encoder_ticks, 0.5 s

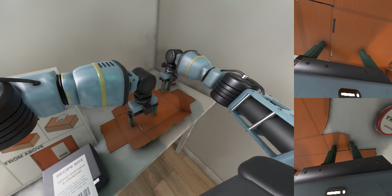R joints 121 28 -74 42 84 -96 -1, 692 -314 16, -3 13 -99, 26 -96 -13, 42. L joints 138 -8 -105 70 106 -78 88, 517 -108 15, 2 0 -100, 23 -97 0, 110. Torso joints 261. Base. Head -19 40. Camera 236 -27 390, 72 -25 -65, -33 -94 0
3421,2365,1208,2530,3007,957,2035,42,3615,1954,848,2844,3258,1157,3051,110,261,0,0,2048,1830,2508

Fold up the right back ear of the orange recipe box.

3444,2360,1222,2559,3012,924,2070,40,3600,1953,839,2848,3252,1173,3051,110,260,0,0,2048,1830,2508
